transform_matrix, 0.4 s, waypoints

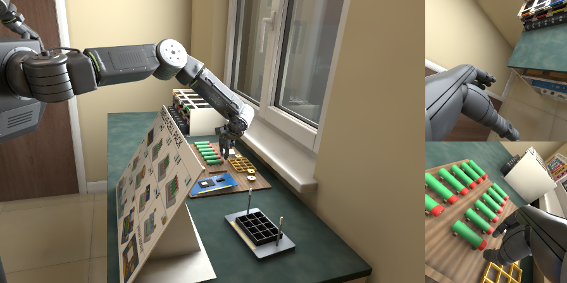R 498 -533 45, 0 0 -100, 83 56 0, 14, tips 12 21 105, 13 58 105, 5 36 62, -8 34 56, -18 33 50. L 446 228 348, 0 0 -100, -100 0 0, 81, tips 13 10 103, 18 -89 104, 3 -90 105, -11 -90 102, -24 -88 86. Base. Camera -478 -746 500, 90 24 -38, 28 -96 6
right matrix: -0.563 0.827 -0.003 0.498 0.827 0.563 -0.001 -0.533 0.001 -0.003 -1.000 0.045; gripper: 0.014; thumb: 0.012 0.021 0.105; index: 0.013 0.058 0.105; middle: 0.005 0.036 0.062; ring: -0.008 0.034 0.056; little: -0.018 0.033 0.050
left matrix: 0.001 -1.000 -0.002 0.446 -1.000 -0.001 0.000 0.228 0.000 0.002 -1.000 0.348; gripper: 0.081; thumb: 0.013 0.010 0.103; index: 0.018 -0.089 0.104; middle: 0.003 -0.090 0.105; ring: -0.011 -0.090 0.102; little: -0.024 -0.088 0.086
base: 0.000 0.000 0.000

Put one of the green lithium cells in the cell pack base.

right matrix: -0.562 0.827 -0.002 0.495 0.827 0.562 -0.002 -0.528 0.000 -0.003 -1.000 0.028; thumb: 0.013 0.021 0.105; middle: 0.005 0.036 0.063; little: -0.018 0.032 0.051
left matrix: 0.001 -1.000 -0.003 0.446 -1.000 -0.001 0.002 0.228 -0.002 0.003 -1.000 0.348
